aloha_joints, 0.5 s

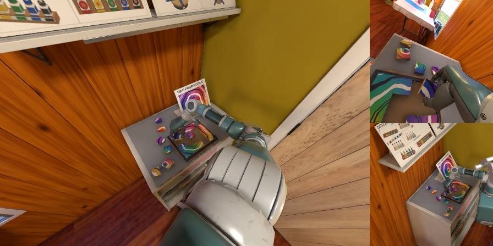R joints -11 54 11 90 90 -73 -64, 401 -392 927, -5 6 -100, 60 80 2, 26, tips 15 18 124, 15 74 125, 6 45 63, -10 42 56, -22 42 51. Torso joints 838. Base. Head -53 49. Camera 99 -68 1557, 39 -52 -76, -80 -60 0
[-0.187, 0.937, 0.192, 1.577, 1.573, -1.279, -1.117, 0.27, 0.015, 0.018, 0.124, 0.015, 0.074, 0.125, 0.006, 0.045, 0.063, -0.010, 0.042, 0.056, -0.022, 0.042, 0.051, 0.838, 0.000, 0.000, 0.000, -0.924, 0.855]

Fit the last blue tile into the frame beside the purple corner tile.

[-0.039, 0.957, 0.022, 1.478, 1.636, -1.498, -1.447, 0.12, 0.015, 0.028, 0.123, 0.016, 0.064, 0.124, 0.006, 0.045, 0.063, -0.010, 0.042, 0.057, -0.021, 0.042, 0.051, 0.839, 0.000, 0.000, 0.000, -0.923, 0.853]
